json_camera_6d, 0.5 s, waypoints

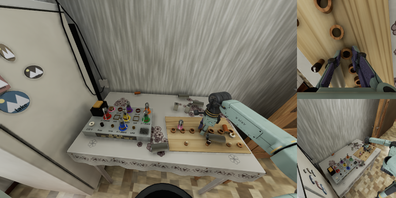R 340 195 623, 0 79 61, 41 -56 72, 30. Base. Head 20 38. Camera 564, 0 -79 -62
{"arm": {"position": [0.340, 0.195, 0.623], "rotation": [-0.913, -0.247, 0.324, 0.407, -0.558, 0.723], "gripper": 0.030}, "base": [0.000, 0.000, 0.000], "head": [0.350, 0.663]}

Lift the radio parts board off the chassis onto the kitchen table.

{"arm": {"position": [0.340, 0.194, 0.622], "rotation": [-0.913, -0.249, 0.322, 0.408, -0.562, 0.720], "gripper": 0.041}, "base": [0.000, 0.000, 0.000], "head": [0.351, 0.663]}
